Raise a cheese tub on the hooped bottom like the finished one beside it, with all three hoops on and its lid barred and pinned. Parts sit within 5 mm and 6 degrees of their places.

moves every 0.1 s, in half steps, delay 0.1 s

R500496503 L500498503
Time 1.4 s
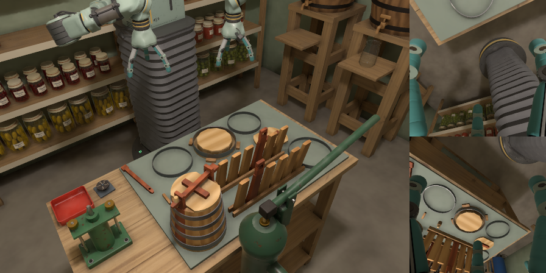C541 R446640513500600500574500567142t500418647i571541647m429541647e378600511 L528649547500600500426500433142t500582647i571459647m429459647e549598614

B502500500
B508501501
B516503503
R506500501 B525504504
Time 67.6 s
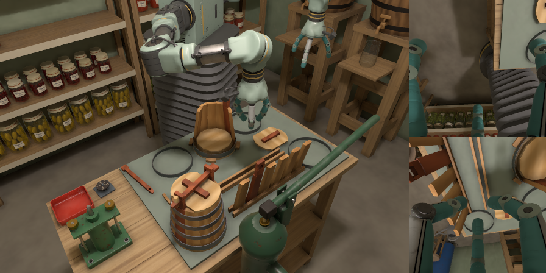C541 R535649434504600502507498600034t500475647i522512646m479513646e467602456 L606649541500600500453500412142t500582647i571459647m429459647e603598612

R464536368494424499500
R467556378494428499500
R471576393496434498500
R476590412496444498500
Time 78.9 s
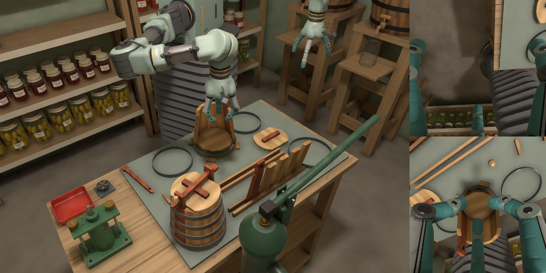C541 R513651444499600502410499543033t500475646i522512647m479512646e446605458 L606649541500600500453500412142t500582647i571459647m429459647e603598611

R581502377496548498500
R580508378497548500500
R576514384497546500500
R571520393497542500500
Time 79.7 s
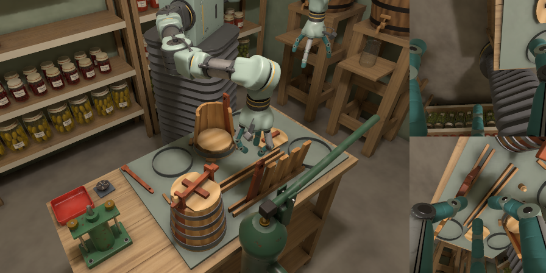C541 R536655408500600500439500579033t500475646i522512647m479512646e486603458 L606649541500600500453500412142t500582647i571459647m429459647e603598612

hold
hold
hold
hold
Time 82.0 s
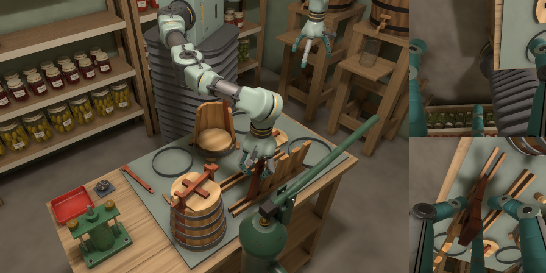C541 R538675407501600500441500581030t500477646i520512647m480512646e488613458 L606649541500600500453500412142t500582647i571459647m429459647e603598612

Rt500501500i498499499m502499500
Rt500504498i494496496m505496497
R499500506t500509495i490493493m509493494
Rt500513494i487491493m513492492
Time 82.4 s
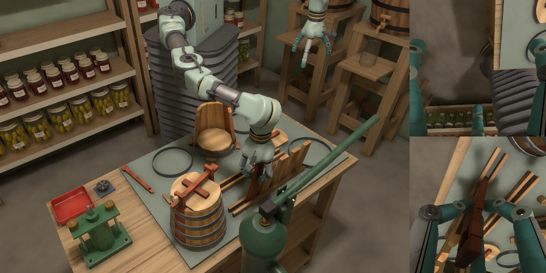C541 R538679407501600500441500581016t500483646i513508645m487508646e488616458 L606649541500600500453500412142t500582647i571459647m429459647e603598612

Ri490492495m511493494
Rt500512494i494492496m508493495
Rt500513494i497492497m504492497
Ri497491497m503492497
R498494504
R498486504t500512494i498490497m502491497
R497472505
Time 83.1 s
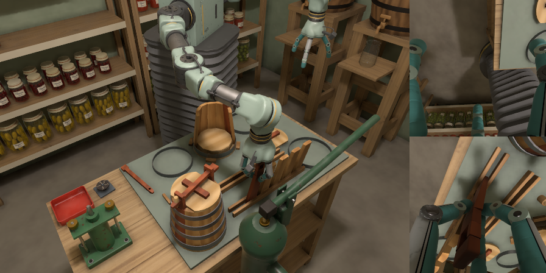C541 R538679407501600500441500581009t500483646i507507644m493507643e488616458 L606649541500600500453500412142t500582647i571459647m429459647e603598612

R491448515500498500500
R483430526500496500500i499490497m501491497
R466424547500484500500
R451432570498468501500
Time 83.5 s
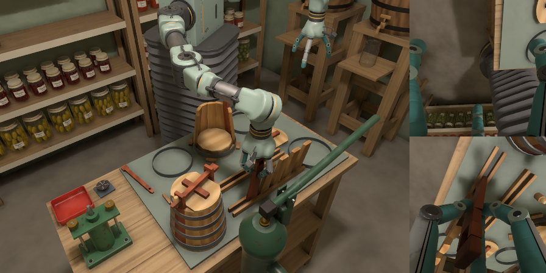C541 R537674408501600500440500580009t500483646i507507644m493507643e486613457 L606649541500600500453500412142t500582647i571459647m429459647e603598612

R436450589498446501500i500490497m500491497
R430470602498428501500
R426486607498414501500
R428496608500406503500t500514493i501490498m499491498
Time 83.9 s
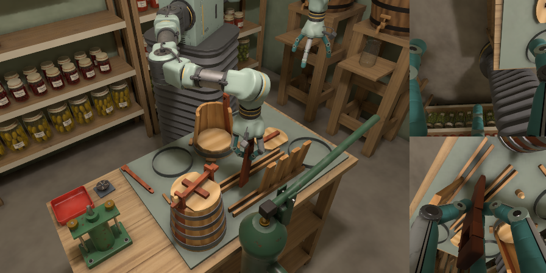C541 R528665420500600499421501561009t500483646i508506644m492506643e463609455 L606649541500600500453500412142t500582647i571459647m429459647e603598612

R429500607500402503500
R429500607500400503500
R430500604501402502500
R431500603501404502500
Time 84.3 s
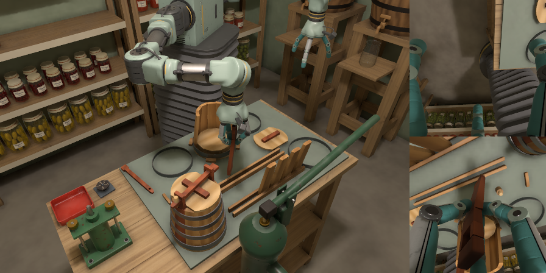C541 R519665434500600498402500522009t500483646i508506644m492506643e451609457 L606649541500600500453500412142t500582647i571459647m429459647e603598612

R431500600501410504500
R433500599501416504500
R433502599500426503500
R433502599500436503500
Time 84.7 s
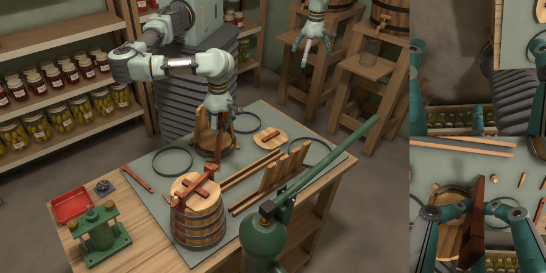C541 R509666449499600498404499473009t500483646i508506644m492506643e439609459 L606649541500600500453500412142t500582647i571459647m429459647e603598612

R431506600501450502500
R433510596501464502500
R444510580501478502500
R459510561
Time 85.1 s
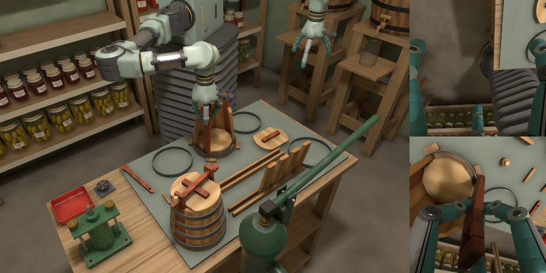C541 R499667463499600497416498446009t500483646i508506644m492506643e429610463 L606649541500600500453500412142t500582647i571459647m429459647e603598611

R476504537
R488502520
hold
hold
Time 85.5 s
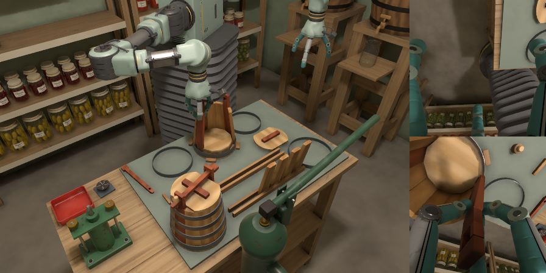C541 R494668471499600497419497442009t500483646i508506644m492506643e424610466 L606649541500600500453500412142t500582647i571459647m429459647e603598611

hold
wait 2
R498496501
R499496498
hold
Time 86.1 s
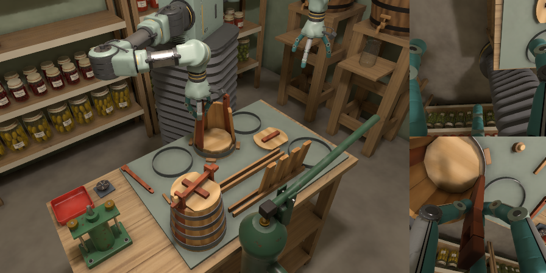C541 R493669471499600497419497442009t500483646i508506644m492506643e424610466 L606649541500600500453500412142t500582647i571459647m429459647e603598611

hold
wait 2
R497498505
R496502508
R493506511
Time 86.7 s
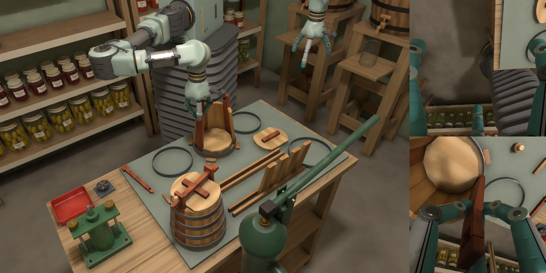C541 R493669470499600497419497442009t500483646i508506644m492506643e424610466 L606649541500600500453500412142t500582647i571459647m429459647e603598611

R493512511502500499500
R493518511
R495524507
R497528505
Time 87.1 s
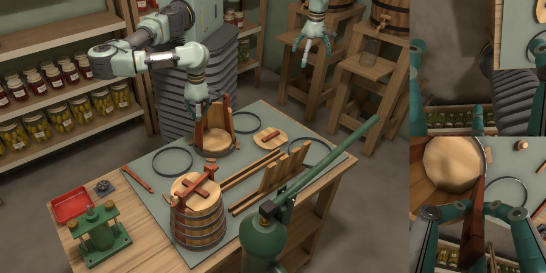C541 R492672472499600498419498442009t500483646i508506644m492506643e423610466 L606649541500600500453500412142t500582647i571459647m429459647e603598611

R498528504
R498524504
R500518503t500511495i500493498m499493499
Rt500504499i500498500m500498500
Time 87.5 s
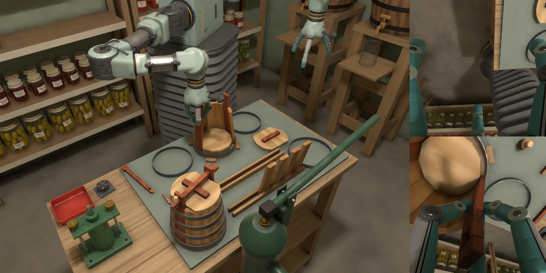C541 R492676472499600498419498442009t500483646i508506644m492506643e423610466 L606649541500600500453500412142t500582647i571459647m429459647e603598611

Rt500499500i501500500m499500500
Rt500498500i502501500m498501500
Rt500497500i503501500m497502500
Rt500496499i504502500m495502500
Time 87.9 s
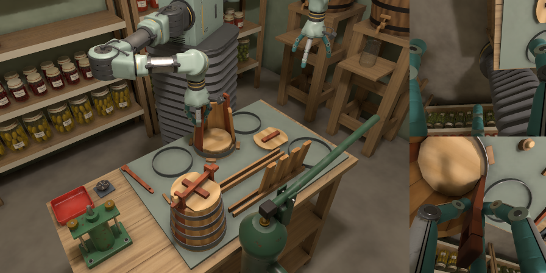C541 R492677472499600498419498442013t500480647i510507644m491508644e423610466 L606649541500600500453500412142t500582647i571459647m429459647e603598611

Rt500493499i510505501m491504501
Rt500496500i510504502m491504503
Rm492503503
Ri505502501m495502502
